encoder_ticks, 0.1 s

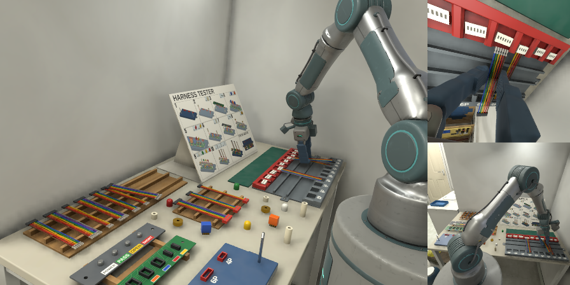R joints 53 43 100 -31 37 154, 321 -514 34, -21 -25 -95, -1 -97 25, 21. Torso joints 129. Base. Camera 165 756 466, 38 -87 -31, -90 -42 8
2650,2537,3181,1691,2472,3805,21,129,0,0,2048

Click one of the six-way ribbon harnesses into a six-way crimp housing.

2646,2544,3170,1707,2480,3784,11,129,0,0,2048
